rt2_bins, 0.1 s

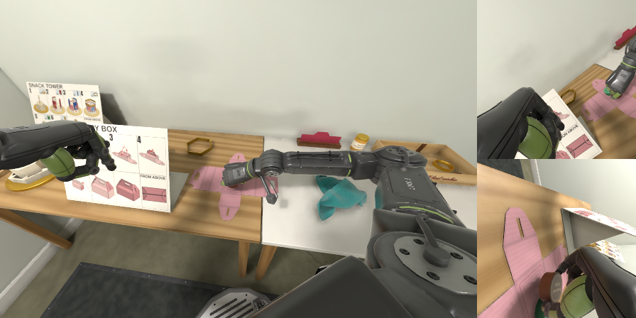R 478 -176 45, 56 -10 -82, 17 99 -1, 29, tips 15 16 124, 15 74 125, 6 45 63, -10 42 56, -22 42 51. L 404 110 318, 20 -19 -96, -77 58 -27, 0, tips 21 -44 80, 18 -48 125, 6 -44 74, -10 -40 66, -22 -39 59. Base. Head -24 43. Camera 97 -34 544, 67 -30 -68, -41 -91 0

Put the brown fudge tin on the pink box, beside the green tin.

0 128 128 128 128 128 128 219 128 128 128 128 128 128 128 128 128 128 128 128 128 128 128 128 128 128 128 128 128 255 128 128 128 128 128 128 128 128 128 128 128 128 128 128 128 128 128 128 128 128
